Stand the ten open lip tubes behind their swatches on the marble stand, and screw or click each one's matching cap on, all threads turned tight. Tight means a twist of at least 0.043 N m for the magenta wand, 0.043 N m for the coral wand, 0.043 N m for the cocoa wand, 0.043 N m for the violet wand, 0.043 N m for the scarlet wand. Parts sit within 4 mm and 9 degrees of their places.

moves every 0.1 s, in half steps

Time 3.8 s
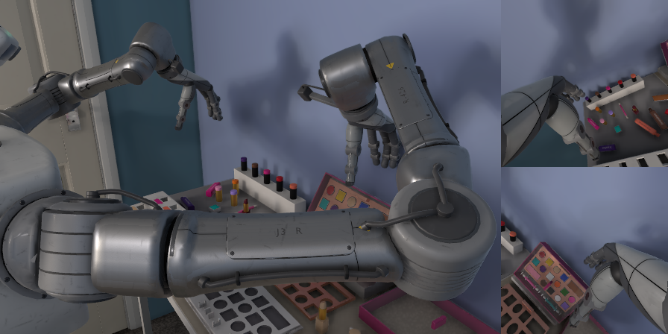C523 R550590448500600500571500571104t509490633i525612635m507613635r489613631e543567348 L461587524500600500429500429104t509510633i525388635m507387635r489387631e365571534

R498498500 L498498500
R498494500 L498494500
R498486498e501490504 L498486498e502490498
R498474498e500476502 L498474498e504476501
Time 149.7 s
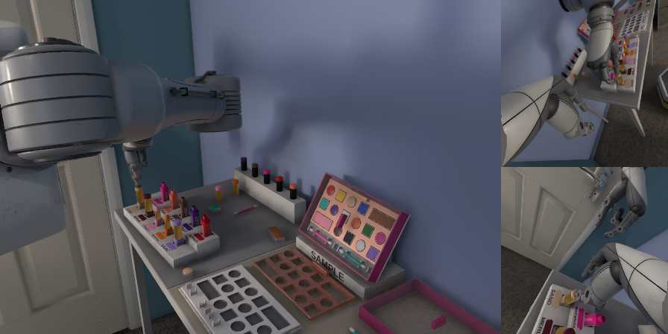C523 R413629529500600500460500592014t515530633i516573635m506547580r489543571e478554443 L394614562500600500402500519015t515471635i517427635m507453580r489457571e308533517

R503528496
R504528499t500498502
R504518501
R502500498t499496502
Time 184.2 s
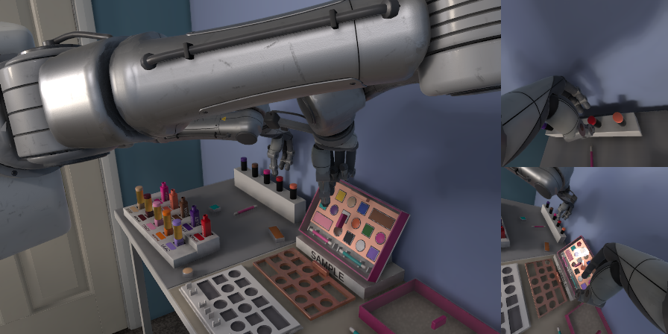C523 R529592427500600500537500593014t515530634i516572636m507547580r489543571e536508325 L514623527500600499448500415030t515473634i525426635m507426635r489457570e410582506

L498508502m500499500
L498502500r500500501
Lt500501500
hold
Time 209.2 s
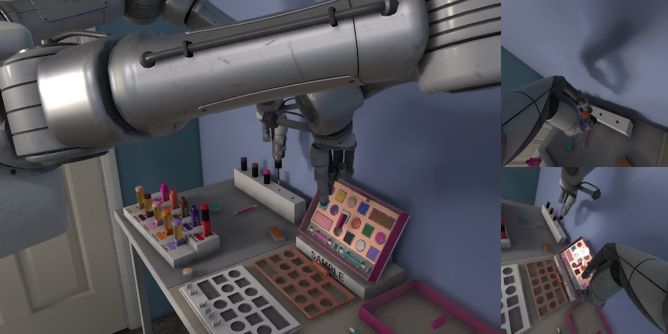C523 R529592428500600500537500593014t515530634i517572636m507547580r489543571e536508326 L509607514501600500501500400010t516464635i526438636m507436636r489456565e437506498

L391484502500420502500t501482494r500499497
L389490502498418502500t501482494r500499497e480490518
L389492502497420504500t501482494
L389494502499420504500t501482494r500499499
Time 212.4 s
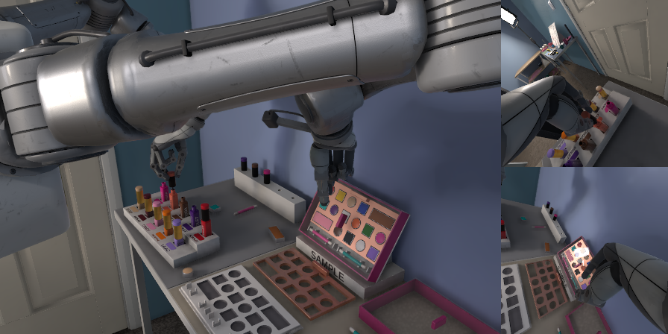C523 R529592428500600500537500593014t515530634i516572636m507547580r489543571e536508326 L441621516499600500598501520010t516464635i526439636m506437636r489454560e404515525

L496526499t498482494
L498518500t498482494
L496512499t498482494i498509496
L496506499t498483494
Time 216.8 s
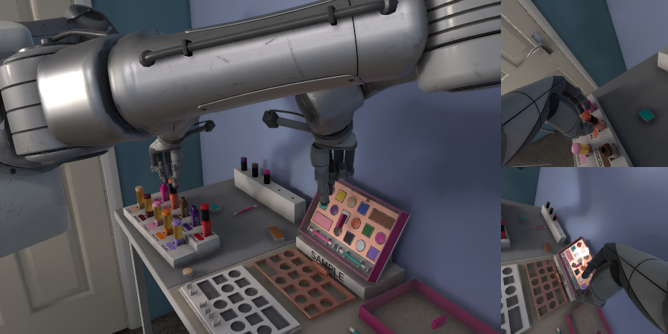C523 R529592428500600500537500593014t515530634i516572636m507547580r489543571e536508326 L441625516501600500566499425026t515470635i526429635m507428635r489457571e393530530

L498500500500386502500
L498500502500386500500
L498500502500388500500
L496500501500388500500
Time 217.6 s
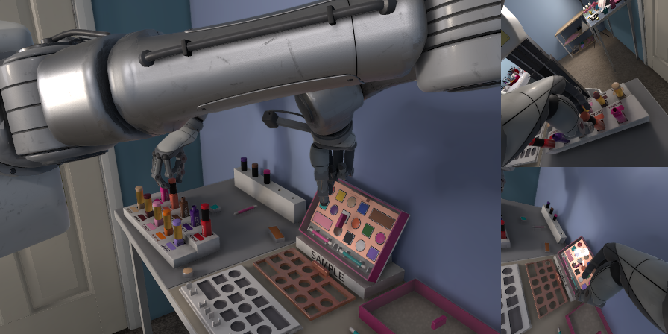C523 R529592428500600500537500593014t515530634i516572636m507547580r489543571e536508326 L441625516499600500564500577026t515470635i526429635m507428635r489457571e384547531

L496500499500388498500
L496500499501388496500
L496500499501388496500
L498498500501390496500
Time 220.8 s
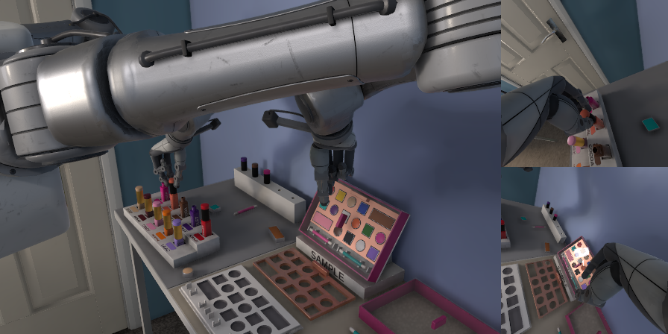C523 R529592428500600500537500593014t515530634i517572636m507547580r489543571e536508326 L442625515500600500575500433011t516462634i526435635m506436635r489453560e396531529

L498498500500610500500t500484495
L498498498500610500500t500484495e457466512
L496496499500610500500t500484495
L494498499500610500500t500484495
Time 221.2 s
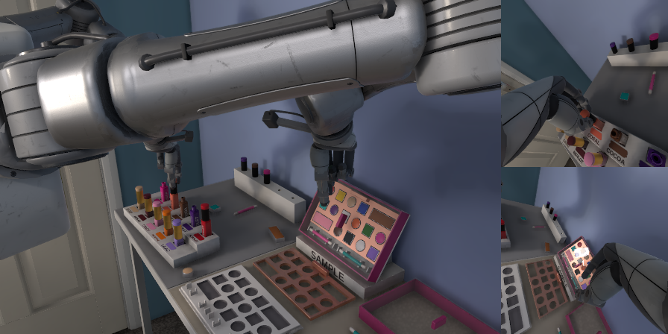C523 R529592428500600500537500593014t515530634i516572636m507547580r489543571e536508325 L442625515500600500489500401011t516462634i526435635m506436635r489453560e388523531

L496498499500610498500t500484495
L496498499500610498500t500484495e425452505
L496498501500610500500t500484494
L496498501498608500500t499484494e425468499
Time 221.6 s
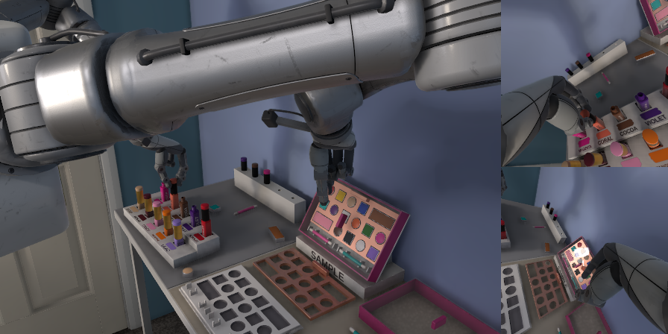C523 R528592428500600500537500593014t515530634i516572636m507547580r489543571e536508326 L442625515499600501425500433011t516462634i526435635m506436635r489453560e373512532

L496498501498606500500t499484494e433482499
L496498501498600498500t499484495e485468493
L500498502496580497500t499484495
L503496505496558497500t499484495
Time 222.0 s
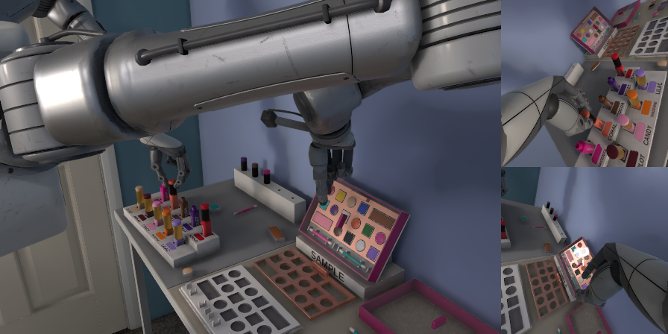C523 R528592428500600500537500593014t515530634i517572636m507547580r489543571e536508326 L441626515500600501400500506011t516462634i526435635m506436635r489453560e369505531

L504496503498530500500t499484495
L500496502t499484495
Lt499484495
Lt499484494
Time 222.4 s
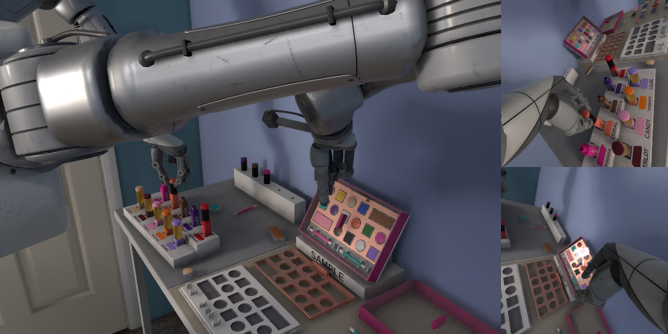C523 R529592428500600500537500593014t515530634i516572636m507547580r489543571e536508326 L441625515500600500401500514011t516462634i526435635m506436635r489453560e375500529

Lt499484494
Lt498484494
Lt499488496i499506498m500506497
Lt499496499i500502499m500502499
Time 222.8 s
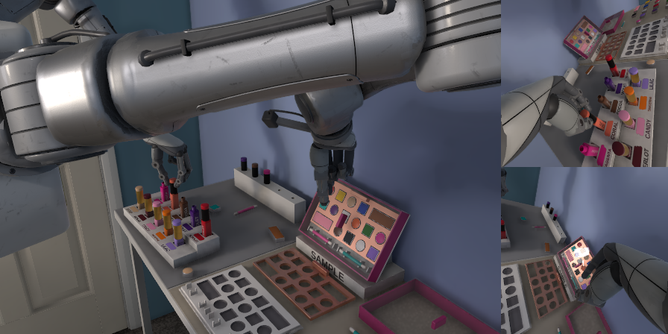C523 R529592428500600500537500593014t515530634i517572636m507547580r489543571e536508326 L441625515500600500401500514011t516462634i526435635m506436635r489453560e375500529

L498498498500498500500t500501500i500499500m500499500
hold
Lt500501500i500499500m500499500
Li500499500m500499500
Lt500503500i500497500m500497500
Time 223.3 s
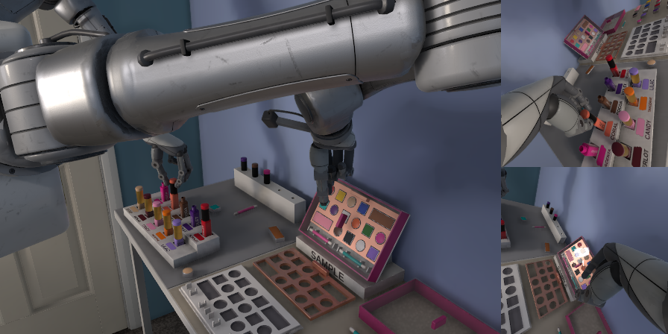C523 R528592428500600500537500593014t515530634i516572636m507547580r489543571e536508326 L441625515500600500401500513015t516464634i526433635m506434635r489453560e375500529

Lt499506500i499494500m500494500r500501503
L498500500500496498500r500503506
L498500498500478498500i500498500m501497500r500503507e465532511
L499500496500456500500r500502507
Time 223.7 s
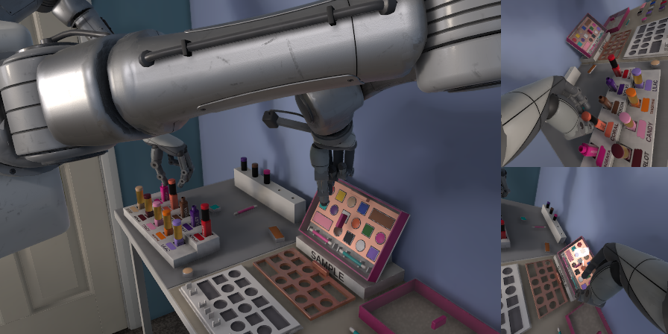C523 R529592428500600500537500593014t515530634i516572636m507547580r489543571e536508326 L442625515500600500400500506026t515470634i525428635m506428635r489456566e371503530

L496498497500434500500
L496498499500414500500m500501500r500500503
L496496501500402498500r500500502e482582511
L500498500502396498500
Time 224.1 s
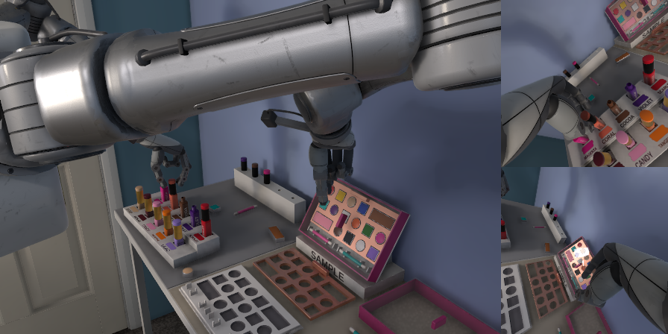C523 R528592428500600500537500593014t515530634i516572636m507547580r489543571e536508326 L441625515499600499415499448025t515470634i526429635m507429635r489456571e358521534

L504498499502392498500
L505500497502390498500
L503500496502388500500e599554496
L501500496502388500500
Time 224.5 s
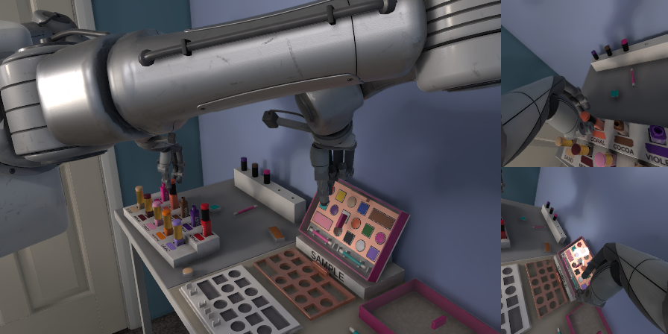C523 R529592428500600500537500593014t515530634i516572636m507547580r489543571e536508326 L441625515500600499480499402025t515470634i526429635m507429635r489457571e373533534

L500498498502388500500
L500500498502388502500e579534483
L500500498500388502500e586492481
L502498498502388500500e582468480
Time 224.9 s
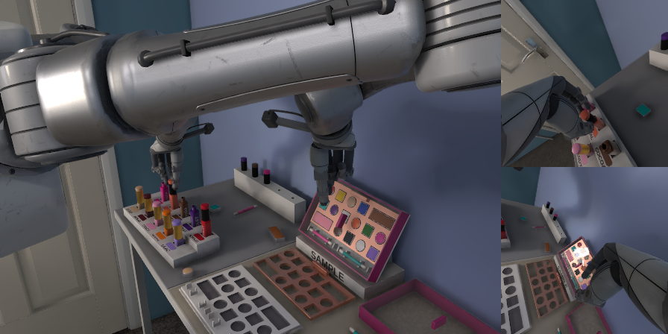C523 R529592428500600500537500593014t515530634i516572636m507547580r489543571e536508326 L441625515500600499560499420025t515470634i526429635m507429635r489457571e389539531

L502498500502386500500e556476485
L500498502500386500500e526506491
L499498504500388500500
L497500504500386500500
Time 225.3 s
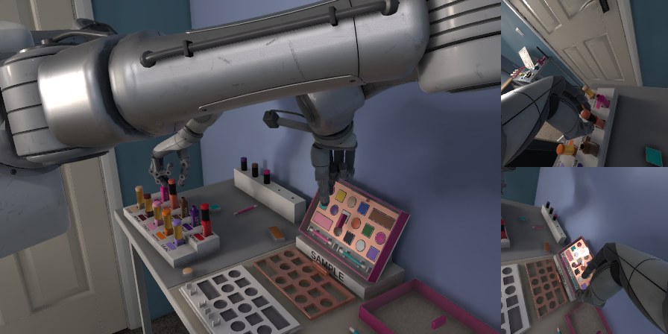C523 R529592428500600500537500593014t515530634i516572636m507547580r489543571e536508326 L442625515500600501600500492025t515470634i526429635m507429635r489457571e395538529

L498500502498386498500
L498500502500388498500
L498500502500388498500e443522511
L498500500500386498500
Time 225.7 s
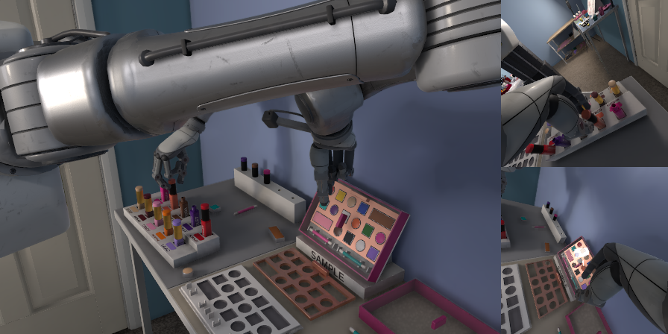C523 R529592428500600500537500593014t515530634i516572636m507547580r489543571e536508326 L442625515500600501572500570025t515470634i526429635m507429635r489457571e385545531

L498500500500386498500e413528509
L498500502498386498500
L496500501498386498500
L496500501500390498500
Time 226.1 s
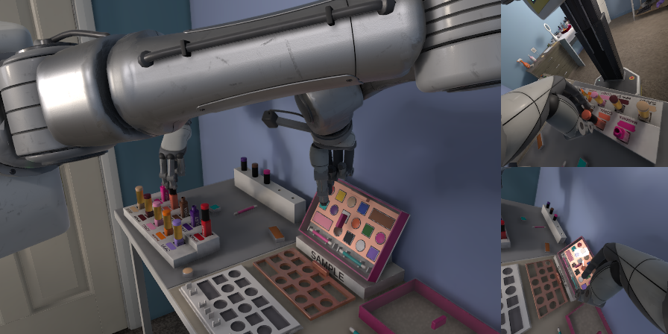C523 R528592428500600500537500593014t515530634i517572636m507547580r489543571e536508325 L442625515499600500506500600025t515470634i526429635m507429635r489457571e365549533

L498498500501410496500
L500498498501432496500
L500500498498462498500
L500500500498486498500
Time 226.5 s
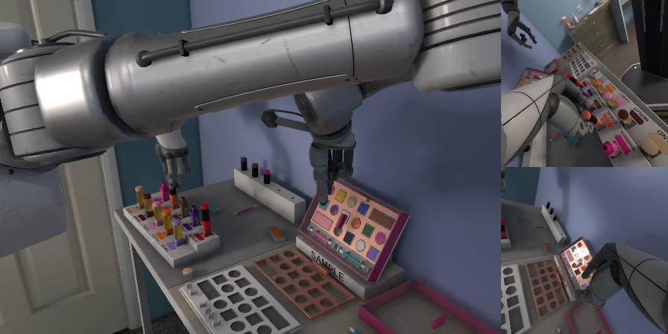C523 R528592428500600500537500593014t515530634i517572636m507547580r489543571e536508326 L441625515499600500447500585025t515470634i526429635m507429635r489457571e351547532

hold
hold
Lt500498500m500502500
L498498498502498500500t501495500i500504500m500505500
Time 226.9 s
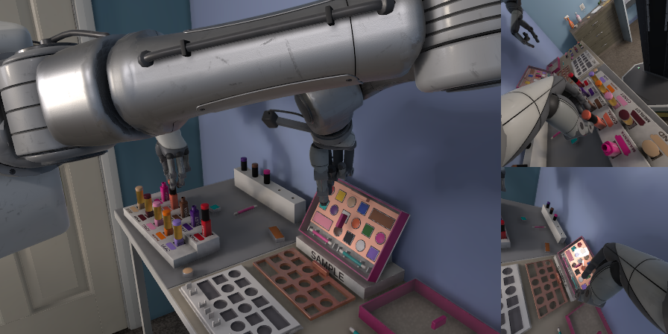C523 R528592428500600500537500593014t515530634i516572636m507547580r489543571e536508326 L441625516500600500446500584025t515470634i526429635m507429635r489457571e351548532

Lm500505500
L498498500500502500500t501495500i500504500m500505500
Lt501496500i500504500m500505500
L498498498500504500500t501496500i500504500m500505500
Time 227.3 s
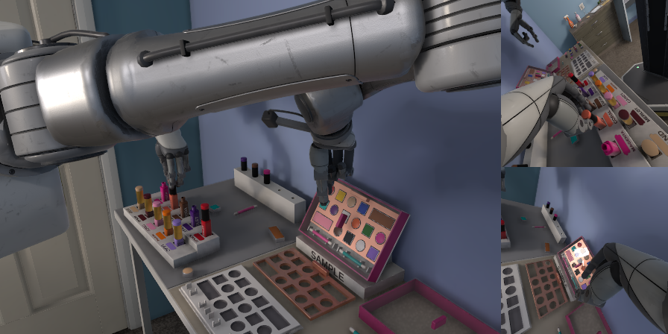C523 R528592428500600500537500593014t515530634i516572636m507547580r489543571e536508326 L441625516500600500446500584014t516465634i526433635m507435636r489457571e351547532

L498498498500522500500t500501500i500505500m500501500
L498500500500548500500t500495499i499501500m500502499
L500500500500578500500t501488496i499503498m500505497r500500498
L502500498502600500500t502481494i498505497m499507496r500500497
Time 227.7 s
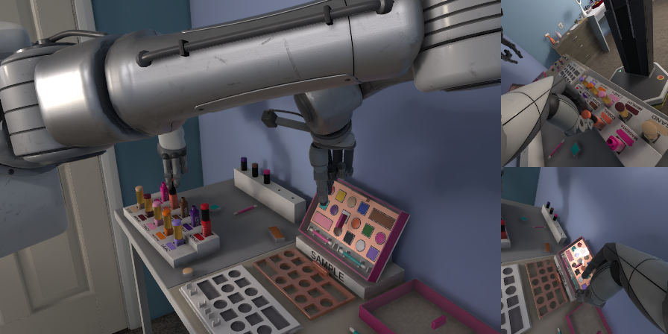C523 R528592428500600500537500593014t515530634i516572636m507547580r489543571e536508326 L441625516501600500478500598012t516464634i526434636m507437636r489456571e359549533

L502500498502610502500t502482494i499507497m499508496r500500497
L500498498502612502500t501484495i499508498r500500497
L500498498502612502500t501484495i499509498r500500497
L498498500502612502500t501484495r500500497
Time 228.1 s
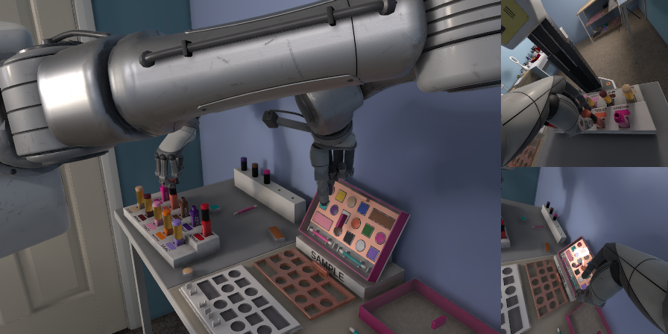C523 R529592428500600500537500593014t515530634i517572636m507547580r489543571e536508326 L442625516501600500557500582011t516462634i526434635m506437635r489456567e380548532

L498498500502612502500t501484495r500500497
L500498498502612502500t501484495r500499497e568466487
L500498498502614500500t501484495r500499497
L498498500502614500500t501484495r500499497
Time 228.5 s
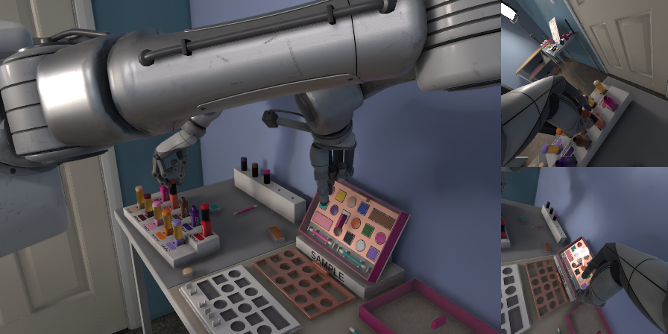C523 R529592428500600500537500593014t515530634i516572636m507547580r489543571e536508326 L442625516501600499599499512011t516462634i526434635m506437635r489456563e393542530

L498498500502614500500t501484494
L498498500502614500500t501484494r500499498
L498498500502612500500t500484494i498509497
L496498499502612500500t500484495r500498499
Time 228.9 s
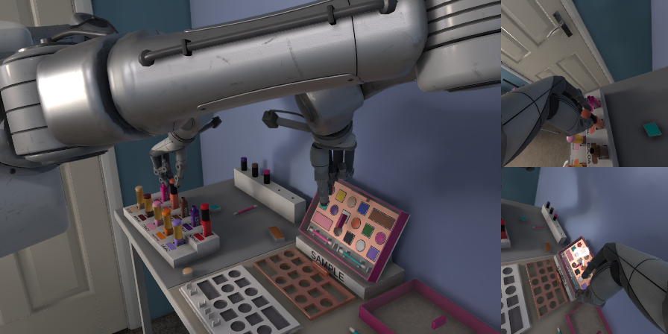C523 R529592428500600500537500593014t515530634i516572636m507547580r489543571e536508326 L442626516500600500574500433011t516462634i526434636m506437635r489455561e395533529

L496498497502612500500t500485495
L496498497502612500500t500485495e468452508
L496498499500610500500t500484495
L496498499500610500500t500484495
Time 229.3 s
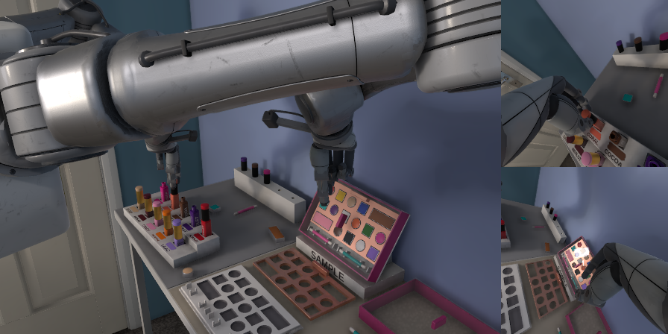C523 R529592428500600500537500593014t515530634i516572636m507547580r489543571e536508326 L442626515500600500498500400011t516462634i525434635m506437635r489453560e388523531

L496498499500610500500t500484495e427452510
L496498501498610500500t500484495m500507498
L496498501498610498500t500484495e427452499
L496498501498608498500t500484495e429466498
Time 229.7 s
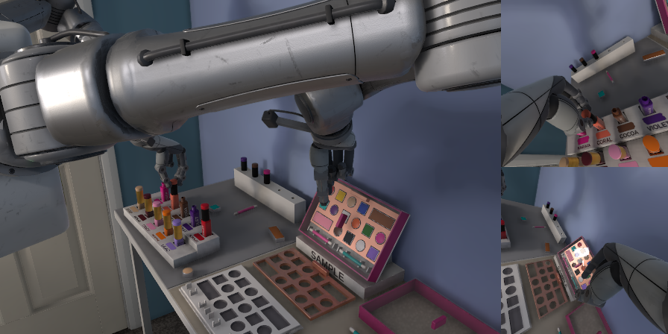C523 R528592428500600500537500593014t515530634i516572636m507547580r489543571e536508326 L442626515499600500432500427011t516462634i525434635m506438635r489453560e372512532

L496500499498608500500t499484494e445476497
L498500500498606500500t499485494e504460491
L502498500498604498500t499485495m500504498
L504498503498602498500t499485495i499511496
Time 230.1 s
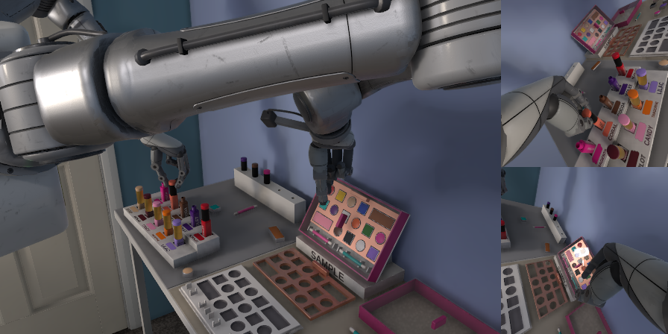C523 R528592428500600500537500593014t515530634i517572636m507547580r489543571e536508326 L441626515500600501400500500008t517462634i525433636m506441634r489453560e372502530

L502496502498584502500t499485495i499512496m501499500
L498496500497560504500t499485495i498514495
L498496500500532502500t498485495
L498498500500510500500t498485495m500499501
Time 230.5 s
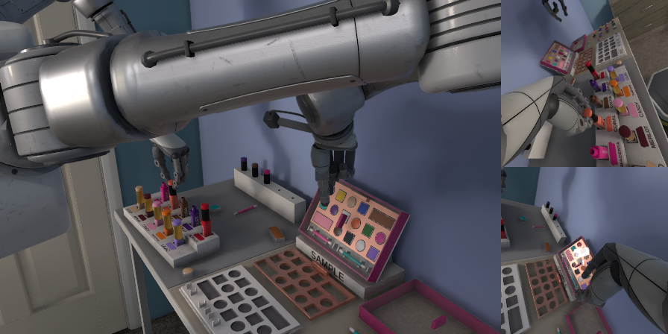C523 R529592428500600500537500593014t515530634i516572636m507547580r489543571e536508326 L441626516500600500415500553007t517461634i525432636m507442633r489453560e388496525

L496498499500502500500t498485495
Lt498485495
Lt498486495
L500498498500490500500t499491497i499509497
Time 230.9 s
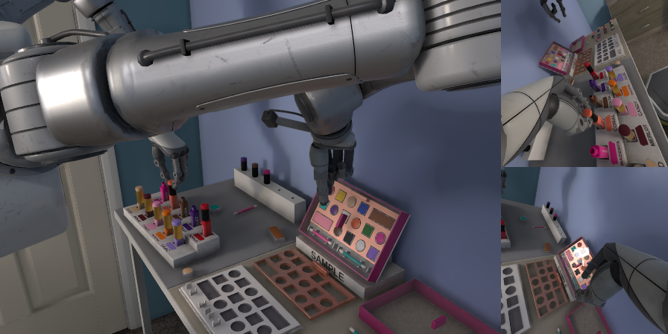C523 R528592428500600500537500593014t515530634i517572636m507547580r489543571e536508326 L441626516500600500416500555007t517461634i525432636m506443634r489453560e389497525

L500498498500464500500t500498500i500501500m500499500
L496498497500454500500t500501500i500499500
L496498499500472500500i500499500
Li500499500m500499500
